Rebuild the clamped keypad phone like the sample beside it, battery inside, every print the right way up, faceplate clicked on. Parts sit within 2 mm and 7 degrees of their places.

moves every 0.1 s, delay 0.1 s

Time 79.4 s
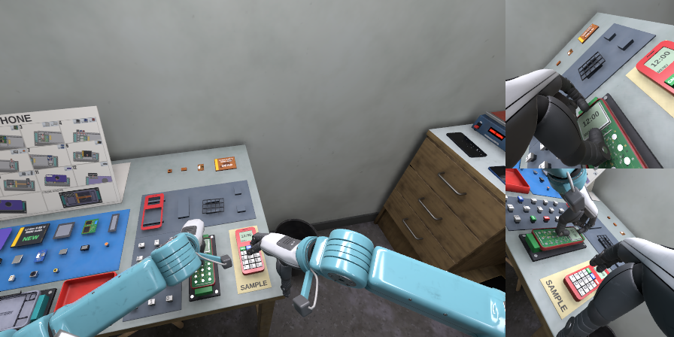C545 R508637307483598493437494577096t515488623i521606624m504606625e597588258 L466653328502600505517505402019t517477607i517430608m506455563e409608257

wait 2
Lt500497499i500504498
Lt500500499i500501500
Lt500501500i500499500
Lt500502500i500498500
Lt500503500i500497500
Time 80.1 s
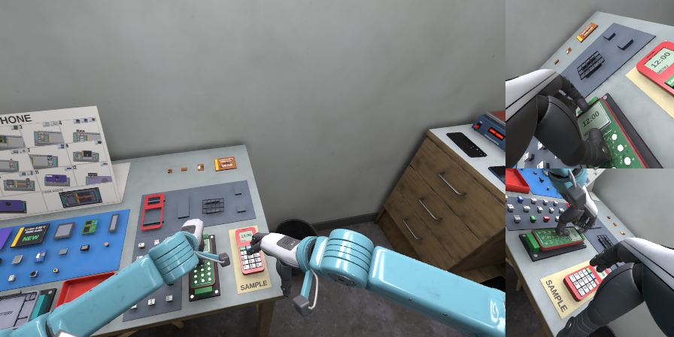C545 R508637307483598493437494577096t515488623i521606624m504606625e597588258 L465653328503600505518504402019t517477606i517430608m506455563e409608257

hold
L500500500t500503501
Lt499503501
L500498500
L500496501
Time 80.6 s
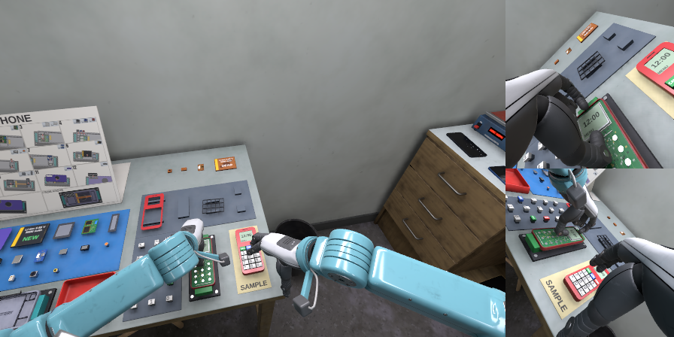C545 R508637307483598493437494577096t515488623i521606624m504606625e597588258 L465653328503600505518504402024t517480607i517427608m506455563e409608257

L500492504500503500500t500499500i500499500m500501503
L500490507500509500500m500500506
L501490511499514500500m500500506
L501492513499517500500i500500499m500500506
L501494515499519500500m500501505
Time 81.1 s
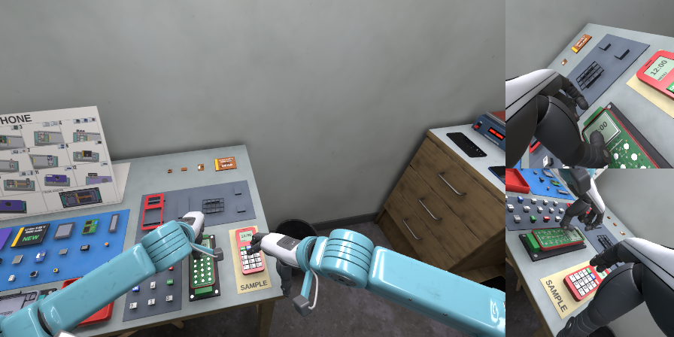C545 R508637307483598493437494577096t515488623i521606624m504606625e597588258 L466649331503600504503504400024t516480607i517426608m506456569e406605261

L501495516500519500500m500501504
L501496516500519500500
L501498516500520501500e486482522
L501499516500520501500
L501499516499519500500
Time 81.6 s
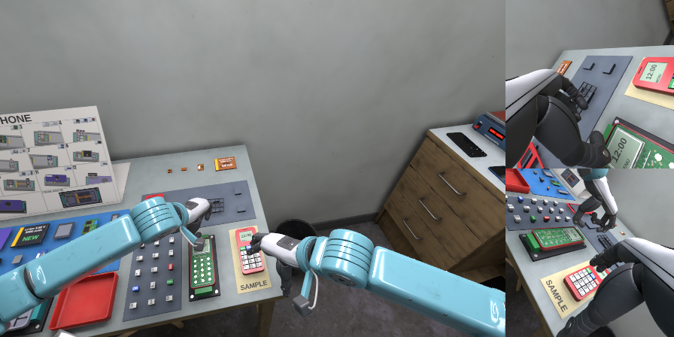C545 R508637307483598493437494577096t515488623i521606624m504606625e597588258 L466647340503600502464503407023t516480607i517427607m506457574e397595273

L501500516499519500500
L501500516500520500500
L502501516500520501500
L501501516500519501500
L501501515500519500500
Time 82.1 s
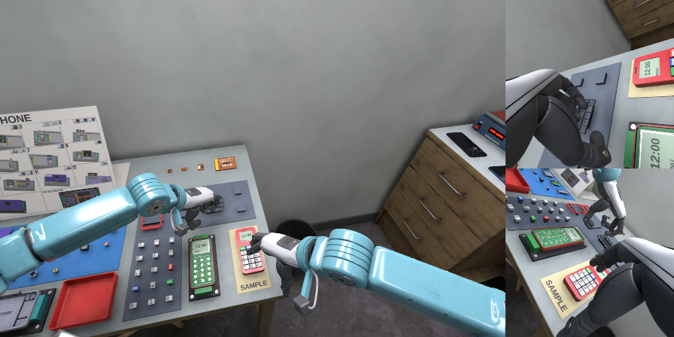C545 R507639305483598493437494577096t515488623i521606624m504606625e595590256 L466648347502600500434501425023t516480607i517427607m506457574e395589282

L501502515500519500500
L501502516500520501500
L502502516500520501500
L502503516500520500500
L502504515500520500500
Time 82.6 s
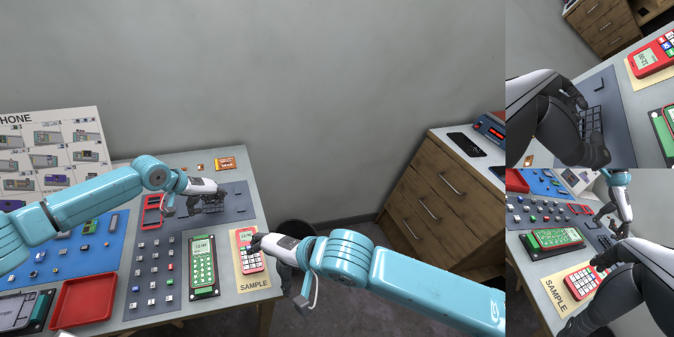C545 R507639305483598493437494577096t515488623i521606624m504606625e595590256 L466649354501600500414501449023t516480607i517427607m506457574e399586289

L502504515501519501500
L502505515501519501500
L501505512501519501500
L501505509501517500500
L501504505500512500500
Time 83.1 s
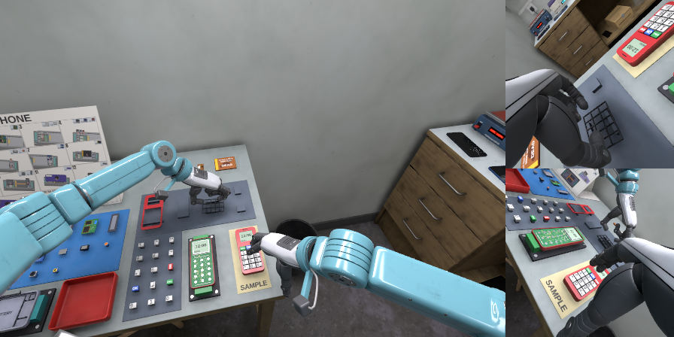C545 R507639305483598493437494577096t515488623i521606624m504606625e595590256 L467652361500600500402500481023t516480607i517427607m506457574e411586298

hold
hold
L499501500
hold
L500501500t500502500i500498500
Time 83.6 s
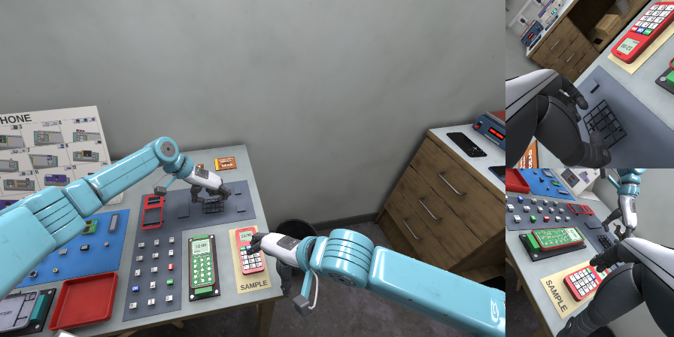C545 R507639305483598493437494577096t515488623i521606624m504606625e595590256 L467653362500600500401500489023t516480607i517427607m506457574e415585301

L501503500
L501506500
L501508501
L501508501
L501507501
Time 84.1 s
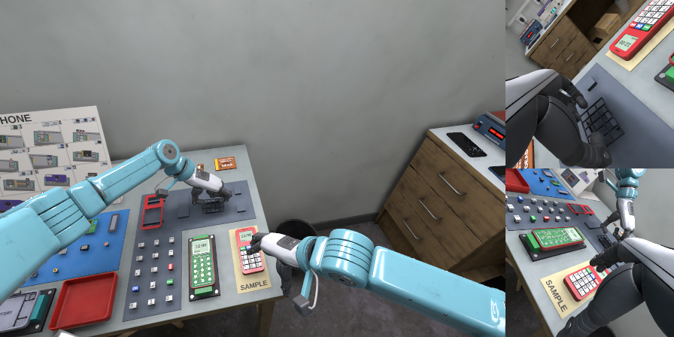C545 R507639305483598493437494577096t515488623i521606624m504606625e595590256 L467655363500600500401500489026t516482607i517425608m506457574e417586301

L501508500
L500508500
L500508500
hold
Li499500500
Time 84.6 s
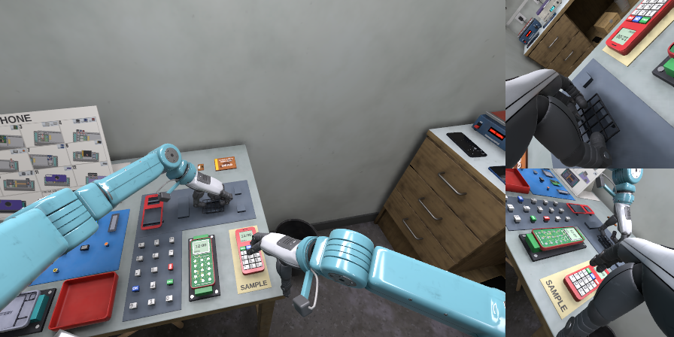C545 R507639305483598493437494577096t515488623i521606624m504606625e595590256 L468659363500600500401500489026t517482606i517425607m506457574e420587301

hold
Li499499501
hold
Lt500495500i500504501
hold
Li500505500
Lt500503500i500501500
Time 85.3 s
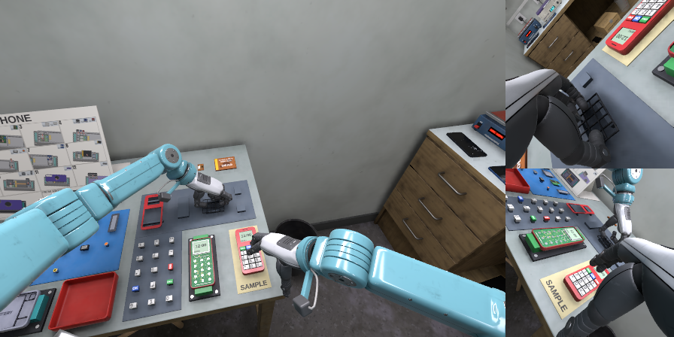C545 R507639305483598493437494577096t515488623i521606624m504606625e595590256 L468659363500600500401500489021t516479606i517428608m506457574e420587301

Lt500500499i500503499
Lt500497499i501504498m500500498
Lt500495499i501505498m500500497
Lm500500497
L499500500t500495499i501507498m500500497
L499498500m500500497
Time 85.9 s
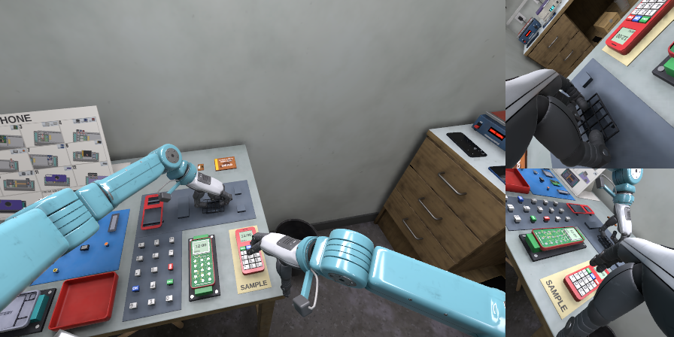C545 R507639305483598493437494577096t515488623i521606624m504606625e595590256 L468659363500600500401500489021t516479606i517428608m506457571e420587301

L500495499m500500497
L500492499
L500488497500496500500m500500497
L499484493500491500500
L499483487500486500500m500500497
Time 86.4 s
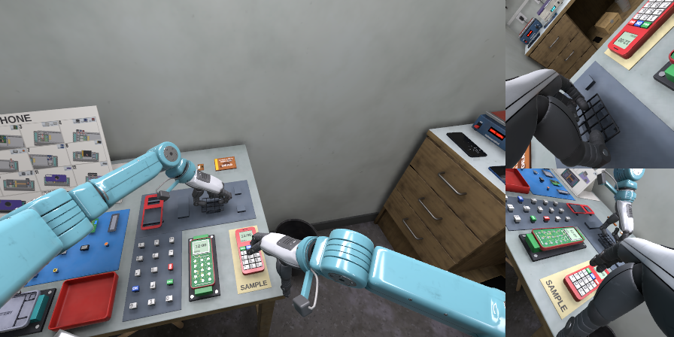C545 R507639305483598493437494577096t515488623i521606624m504606625e595590256 L467656362500600500401500487021t516479607i517428608m506457567e416587300

L500485482500483500500
L500488479500481499500
L500491478499480499500m500499499
L500494477499480499500
L501495477499480499500
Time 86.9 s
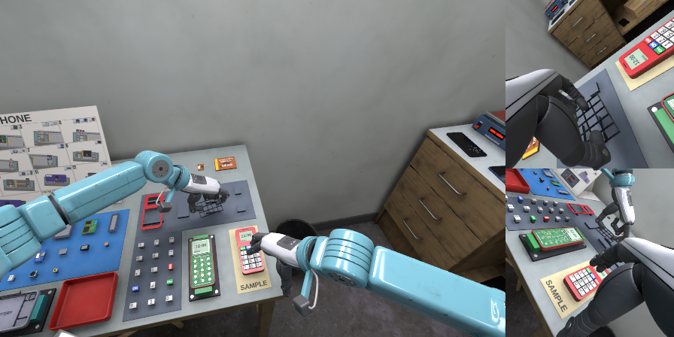C545 R507639305483598493437494577096t515488623i521606624m504606625e595590256 L467649353500600500410500457021t516479607i517428608m506457564e400586291

L501496477499480499500
L500497477499480499500
L500499476499480499500
L499499477500480499500
L499500477500480500500
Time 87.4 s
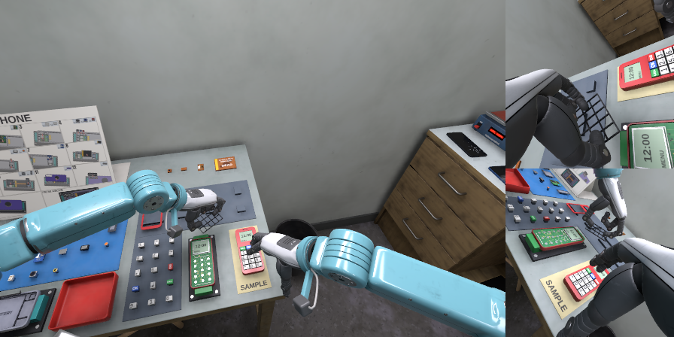C545 R507639305483598493437494577096t515488623i521606624m504606625e595590256 L467647341501600499430500428022t516479607i517428608m506456563e392587281

L500500477500480500500
L500501477500480500500
L500502477500480499500
L500502477500480499500
L500503476500480500500e509515480
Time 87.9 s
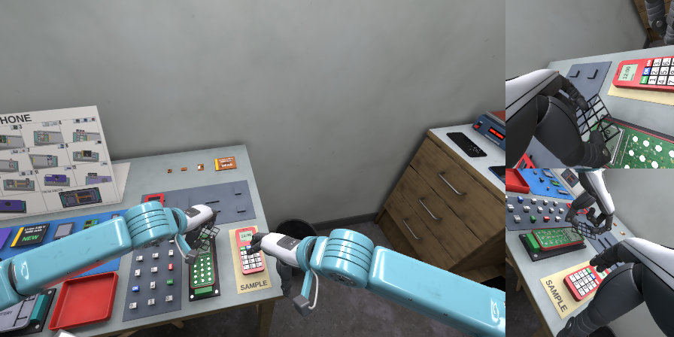C545 R507639305483598493437494577096t515488623i521606624m504606625e595590256 L467647328503600500461501408022t516479607i517428608m506456563e392595269

L500504477500480500500
L500505477500480500500
L499507477500481500500
L500508477500481500500
L500509482500482500500
